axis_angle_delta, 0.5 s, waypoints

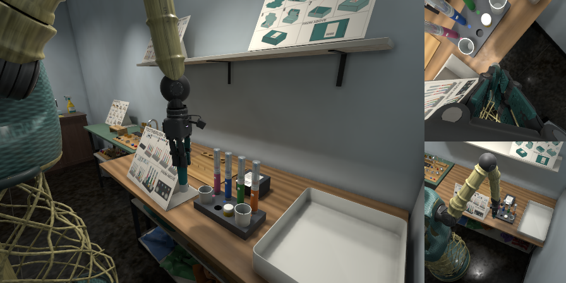R 395 -476 1067, 1 1 -100, -95 -32 -1, 10. Base. Camera 7 -945 1335, 72 62 -32, 65 -76 -2

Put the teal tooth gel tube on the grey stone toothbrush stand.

position: 8.1 -3.9 -0.9; rotation: -0.03 0.04 -1.00 10.8; gripper: 0.0
base: 0.0 0.0 0.0
